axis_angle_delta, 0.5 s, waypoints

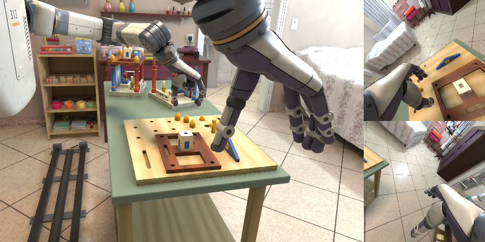R 484 -419 287, 0 0 -100, 100 0 0, 96, tips 15 -12 123, 21 106 124, 4 106 125, -13 107 122, -28 104 102. L 550 125 153, 0 0 -100, -100 -3 0, 58, tips 14 -10 124, 23 -83 126, 6 -83 125, -10 -40 66, -22 -39 60. Base. Camera 294 -704 439, 26 89 -38, 96 -26 5

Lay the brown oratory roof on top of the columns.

right position: -0.1 0.0 0.0; rotation: 0.87 -0.45 -0.19 0.1
left position: -2.3 -8.2 -4.1; rotation: 0.03 0.00 -1.00 4.0; thumb: 0.0 0.0 0.0; index: 0.0 0.0 0.0; middle: 0.0 0.0 0.0; ring: 0.0 0.0 0.0; little: 0.0 0.0 0.0
base: 0.0 0.0 0.0
